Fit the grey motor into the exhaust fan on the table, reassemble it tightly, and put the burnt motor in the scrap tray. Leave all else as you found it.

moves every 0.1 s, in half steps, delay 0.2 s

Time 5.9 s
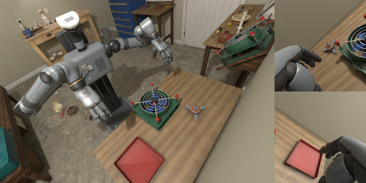C546 R436611335500600501564501423096t517487622i529606624m506607625r482607621e339600345 L515622428499600500436500577096t517513622i529394623m506393625r482393621e493628520

hold
R500496500 L500496500
R500486500e500486500 L500486500e500486500
R500472500e500470500 L500472500e500472500
R499460502e500462500 L498460501e500462500
R498450501e502458501 L498450501e502454499
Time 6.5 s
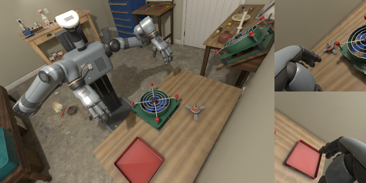C546 R436609335500600501564501423096t517487622i529606624m506607625r482607621e339599345 L515620428499600500436499577096t517513622i529394623m506393625r482393621e493627519

R500454500e502458501 L500454500e502456499
R500460500e500462500 L500460500e501462498
R500462500e500462500 L500462500e500462500
R500464500e498464499 L500464500e500464500
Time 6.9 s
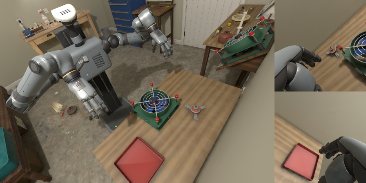C546 R436599335500600501564501423096t517487622i529606624m506607625r482607621e340590345 L515610428499600500436499577096t517513622i529394623m506393625r482393621e494617519

R498464499e500464500 L500464500e500464500
R498462499e500462500 L500462500e500462500
R500464500e500462500 L500462500e500462500
R500466500e500464500 L500464500e500464500
